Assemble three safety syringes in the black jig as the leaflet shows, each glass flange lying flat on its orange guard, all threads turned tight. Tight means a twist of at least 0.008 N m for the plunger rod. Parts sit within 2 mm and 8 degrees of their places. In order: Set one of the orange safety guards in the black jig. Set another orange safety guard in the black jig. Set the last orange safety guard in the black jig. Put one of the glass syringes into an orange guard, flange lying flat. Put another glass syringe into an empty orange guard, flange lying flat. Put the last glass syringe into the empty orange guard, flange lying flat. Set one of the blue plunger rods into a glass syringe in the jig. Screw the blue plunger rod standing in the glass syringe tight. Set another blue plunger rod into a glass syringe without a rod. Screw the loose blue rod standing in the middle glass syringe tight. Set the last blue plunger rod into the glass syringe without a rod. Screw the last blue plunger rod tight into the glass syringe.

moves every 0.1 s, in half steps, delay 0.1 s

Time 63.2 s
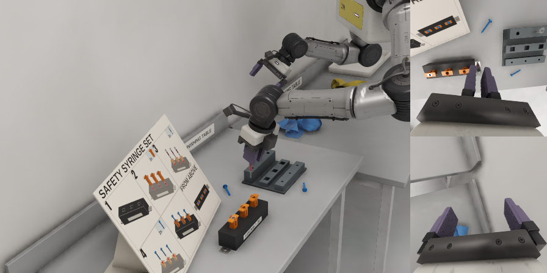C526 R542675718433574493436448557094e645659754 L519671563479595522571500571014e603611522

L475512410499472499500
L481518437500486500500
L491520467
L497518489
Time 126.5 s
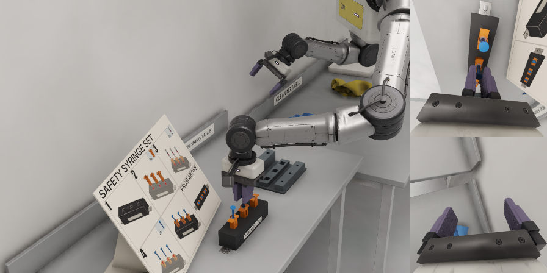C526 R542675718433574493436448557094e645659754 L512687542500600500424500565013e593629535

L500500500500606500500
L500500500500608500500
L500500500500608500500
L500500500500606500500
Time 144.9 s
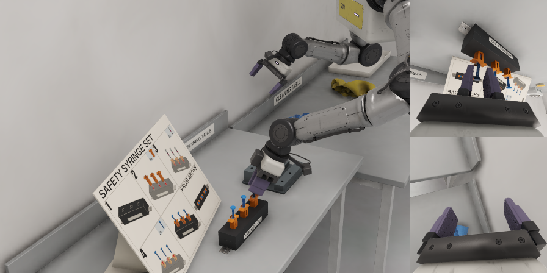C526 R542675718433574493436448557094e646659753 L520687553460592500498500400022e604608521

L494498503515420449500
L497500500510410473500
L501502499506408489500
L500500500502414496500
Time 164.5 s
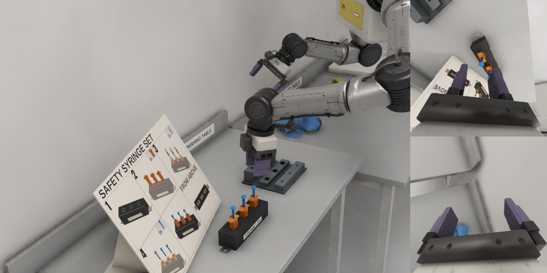C526 R542675718433574493436448557094e645659754 L523673556490599505536509407048e599605521

L517462509505428517500
L515464507502430517500
L517464506501432516500
L514466506500436514500
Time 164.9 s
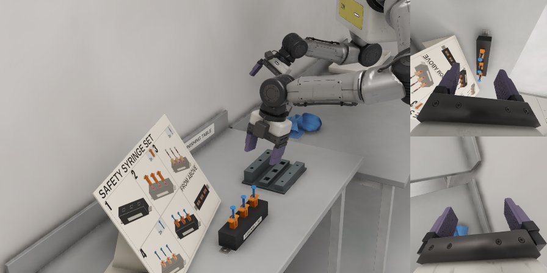C526 R542675718433574493436448557094e645659754 L526664558476597499577519439070e606600518

L513472505497446511500
L510480504497460508500
L507488502498476504500
L503494500499488501500
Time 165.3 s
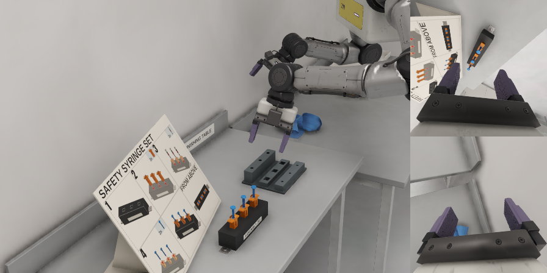C526 R542675718433574493436448557094e645659754 L529658559470594487593526473070e608599517

L500498500499494501500
hold
L503500500
hold
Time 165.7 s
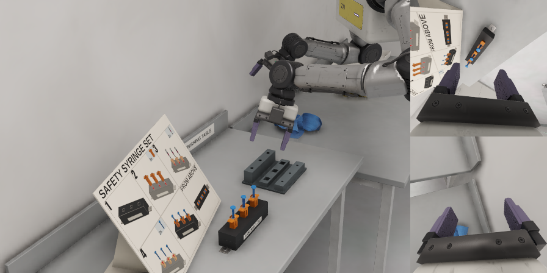C526 R542675718433574493436448557094e645659754 L529657559469594484594527478070e607600517

L500500500
hold
hold
hold
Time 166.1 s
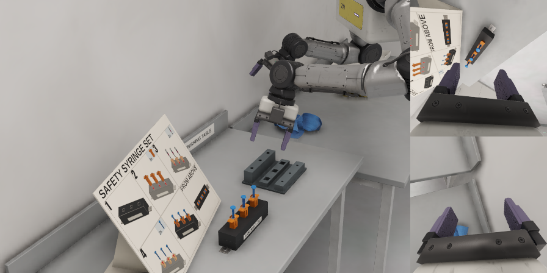C526 R542675718433574493436448557094e645659754 L530657559470594484594527478070e608599517

hold
hold
hold
hold
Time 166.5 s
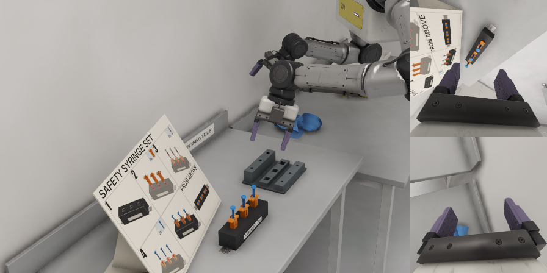C526 R542675718433574493436448557094e645659754 L530657559470594484594527478070e607599517

done
